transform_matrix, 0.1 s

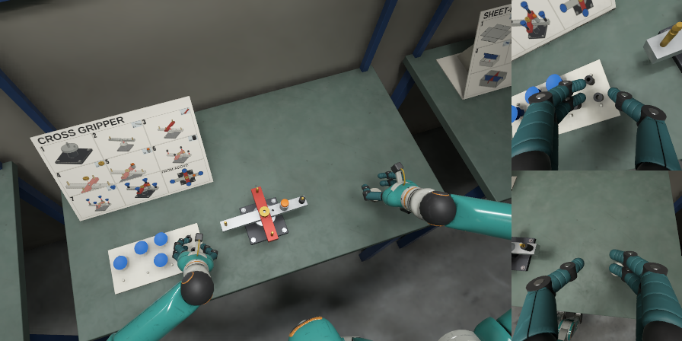R 466 -301 171, 62 8 -78, 13 -99 0, 36, tips 0 -27 146, 12 26 146, -12 26 147. L 474 215 72, 60 0 -80, -34 -91 -25, 31, tips 0 25 145, 12 -23 146, -12 -24 147. Base. Camera 198 133 1108, 39 -13 -91, -30 -95 1
right matrix: 0.777 0.129 0.616 0.466 0.102 -0.992 0.079 -0.301 0.621 0.002 -0.784 0.171; gripper: 0.036; thumb: 0.000 -0.027 0.146; index: 0.012 0.026 0.146; middle: -0.012 0.026 0.147
left matrix: 0.724 -0.341 0.600 0.474 -0.423 -0.906 -0.004 0.215 0.545 -0.251 -0.800 0.072; gripper: 0.031; thumb: 0.000 0.025 0.145; index: 0.012 -0.023 0.146; middle: -0.012 -0.024 0.147
base: 0.000 0.000 0.000

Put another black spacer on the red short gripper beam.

right matrix: 0.777 0.129 0.616 0.466 0.102 -0.992 0.078 -0.301 0.621 0.002 -0.784 0.170; gripper: 0.037
left matrix: 0.725 -0.336 0.601 0.475 -0.420 -0.908 0.000 0.216 0.546 -0.252 -0.799 0.070
